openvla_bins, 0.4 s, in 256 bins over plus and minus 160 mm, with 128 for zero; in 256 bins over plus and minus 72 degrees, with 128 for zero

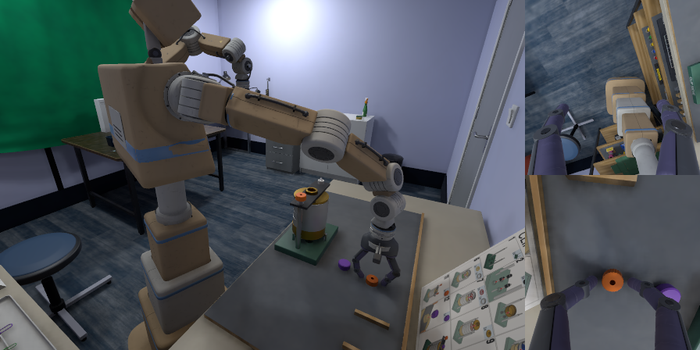R 314 292 749, 1 92 39, -87 -19 46, 44, tips 0 -31 146, 0 30 146. L -85 -242 1196, 0 92 39, 59 31 -74, 126, tips 0 75 146, 0 -74 147. Base. Camera 590, 0 -92 -38

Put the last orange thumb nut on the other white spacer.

128 128 128 128 128 128 25 128 138 127 128 119 128 128 128 128 128 128 128 255 128 128 128 128 128 128 128 128 128
